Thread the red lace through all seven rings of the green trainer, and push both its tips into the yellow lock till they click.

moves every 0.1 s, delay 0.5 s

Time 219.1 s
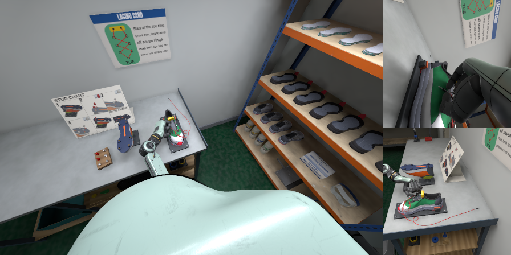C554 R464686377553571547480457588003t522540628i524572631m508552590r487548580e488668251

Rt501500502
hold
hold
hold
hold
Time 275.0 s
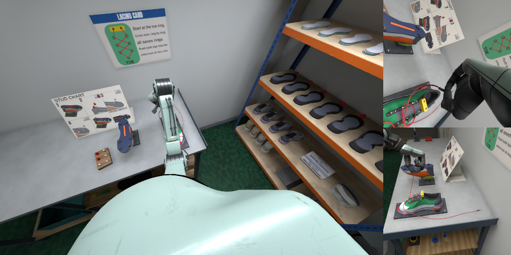C554 R452648386519596522415505553000t522548629i525563631m508554576r486552567e482648300

R488554502494488504500
R490547502495490503500
R491542502496491503500
R494536506497494503500
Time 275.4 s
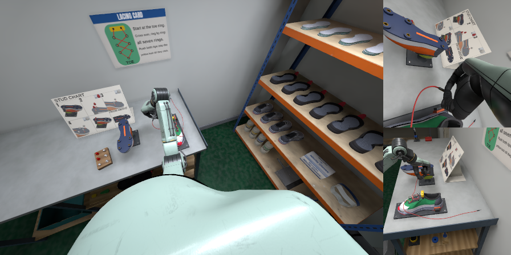C554 R437673385509599512404505528000t522548629i525563631m508554576r486552567e481649299

R497531510498496502500
R498524513499497501500
R500518514
R501511511
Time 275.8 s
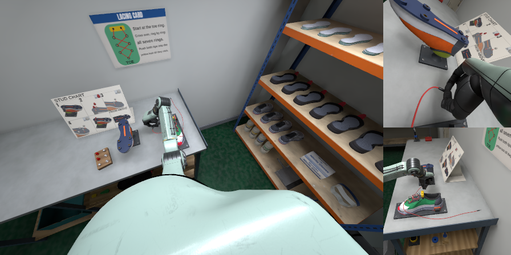C554 R431695385503600503401503510000t522548629i525563631m508554576r486552567e480645303

R501505505
hold
hold
hold
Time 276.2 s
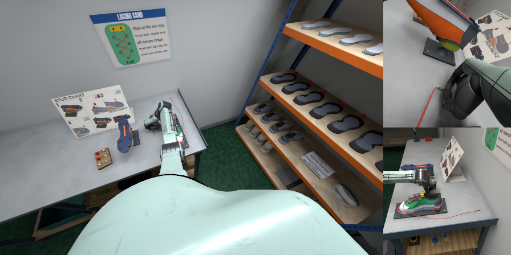C554 R429708389501600499400501503000t522548629i525563631m508554576r486552567e478637312

hold
hold
hold
hold
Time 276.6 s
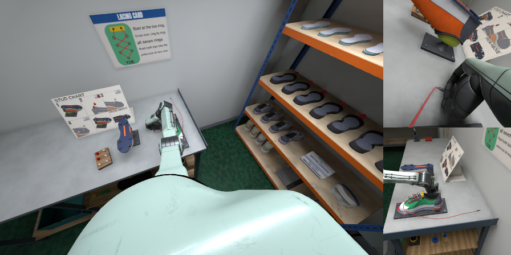C554 R429709391500600500400500504000t522548629i525563631m508554576r486552567e478635314

hold
hold
Rt505520487
hold
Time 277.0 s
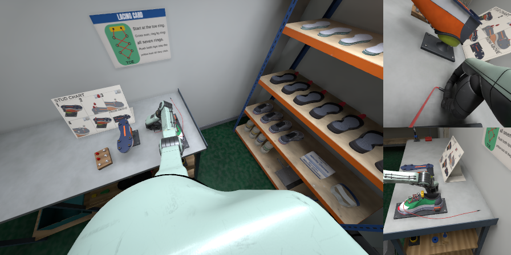C554 R429709391500600500400500504000t522548629i525563631m508554576r486552567e478635314

hold
hold
hold
hold
